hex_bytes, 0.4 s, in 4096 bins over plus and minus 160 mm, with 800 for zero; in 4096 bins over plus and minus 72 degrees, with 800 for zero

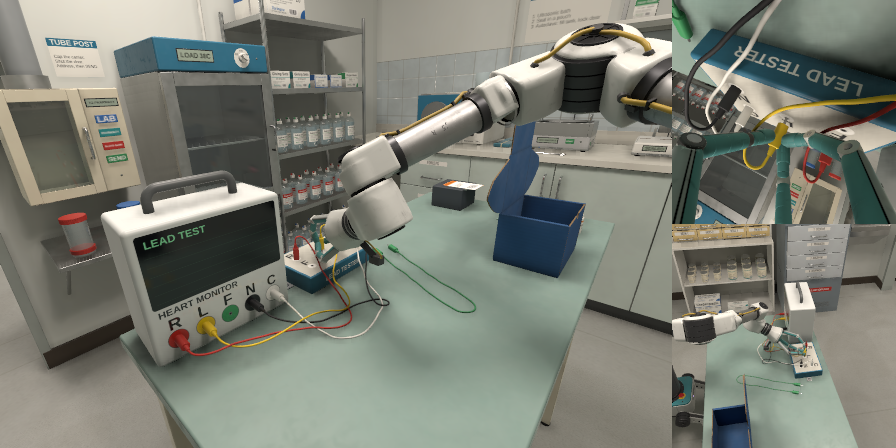R -52 316 703, -39 51 77, -89 -2 -45, 4, tips 0 -18 197, 3 1 199, -4 1 200. Base. Camera 387, -1 36 93, 100 4 0

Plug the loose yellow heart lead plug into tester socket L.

8997FF852800800800B4A800800800800800800800800800800800800
